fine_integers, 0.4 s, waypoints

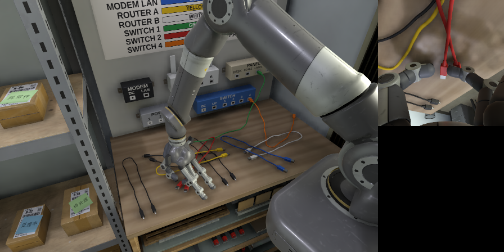R 528 154 12, -14 10 -99, -92 -38 9, 21, tips 0 -23 158, 30 125 157, 0 21 159, -30 124 157. Base. Camera 2 438 711, 68 -44 -59, -56 -82 -4
52824,15408,1240,-25896,17506,2631,2085,0,-2346,15814,3034,12471,15683,0,2069,15929,-3034,12447,15721,0,0,0

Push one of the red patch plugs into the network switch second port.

54145,15940,647,-25869,17480,2518,2185,0,-2340,15819,3034,12465,15689,0,2136,15972,-3034,12437,15729,18,-2,0
